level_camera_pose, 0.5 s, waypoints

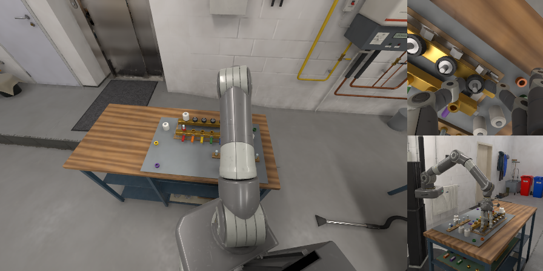R 187 762 752, 0 100 0, 90 0 44, 32, tips 0 -29 176, 30 106 171, 0 26 177, -30 112 166. Base. Head -22 51. Camera 861, 0 77 63, 100 0 0
R547691438500600500590500544032t500500500i500500500m500500500r500500500 B500500500 E500500

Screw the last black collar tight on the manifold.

R547690438500600501505499600039t500497500i500510492m500503500r500507495
